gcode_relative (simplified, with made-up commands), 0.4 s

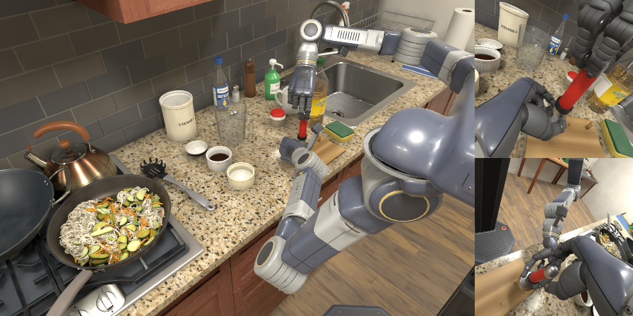R 503 -99 201, 0 0 -100, -55 83 0, 30, tips 15 24 124, 23 70 125, 6 69 126, -10 40 66, -21 39 59. L 504 -93 79, 23 -84 -49, -97 -26 -1, 16, tips 18 -25 125, 16 -69 125, 6 -43 73, -10 -40 65, -22 -39 59. Base. Camera -38 622 759, 60 -48 -64, -66 -75 -4

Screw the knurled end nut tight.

T1 G91 G1 X-0.2 Y0.6 Z0.4 A0.3 B0.2 C21.2 S30.2
T2 G91 G1 X0.2 Y0.4 Z0.0 A0.0 B0.0 C0.0 S16.4
